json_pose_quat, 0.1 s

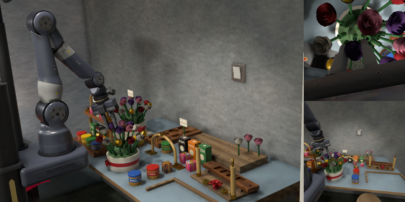R 316 -38 1011, 20 -17 -97, 60 -76 26, 27. Base. Camera -514 -1550 1557, 56 79 -25, 81 -59 -7
{"arm": {"position": [0.316, -0.038, 1.011], "rotation": [0.113, 0.934, 0.331, 0.068], "gripper": 0.027}, "base": [0.000, 0.000, 0.000]}

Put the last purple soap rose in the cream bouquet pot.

{"arm": {"position": [0.316, -0.039, 1.012], "rotation": [0.114, 0.936, 0.327, 0.067], "gripper": 0.039}}
